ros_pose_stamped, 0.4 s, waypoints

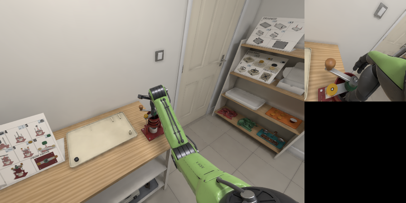R 648 -316 1071, 7 7 -100, 82 -58 1, 62, tips 15 8 125, 24 85 125, 6 85 125, -10 40 65. Base. Camera 127 -40 1581, 71 -36 -61, -46 -89 0
pose: {position: {x: 0.6481, y: -0.3161, z: 1.0712}, orientation: {x: -0.887, y: -0.460, z: -0.045, w: 0.016}}
gripper: {position: 0.0615}
thumb: {thumb_x: 0.0146, thumb_y: 0.0084, thumb_z: 0.1246}
index: {index_x: 0.0238, index_y: 0.0849, index_z: 0.1253}
middle: {middle_x: 0.0063, middle_y: 0.0851, middle_z: 0.1253}
ring: {ring_x: -0.0099, ring_y: 0.0404, ring_z: 0.0645}
base: {forward: 0.0000, left: 0.0000, turn_left: 0.000}

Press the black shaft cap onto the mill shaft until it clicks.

pose: {position: {x: 0.6531, y: -0.3105, z: 1.0827}, orientation: {x: -0.888, y: -0.456, z: -0.048, w: 0.013}}
gripper: {position: 0.0620}
thumb: {thumb_x: 0.0147, thumb_y: 0.0079, thumb_z: 0.1245}
index: {index_x: 0.0235, index_y: 0.0846, index_z: 0.1252}
middle: {middle_x: 0.0063, middle_y: 0.0853, middle_z: 0.1254}
ring: {ring_x: -0.0099, ring_y: 0.0406, ring_z: 0.0661}
base: {forward: 0.0001, left: 0.0000, turn_left: 0.000}
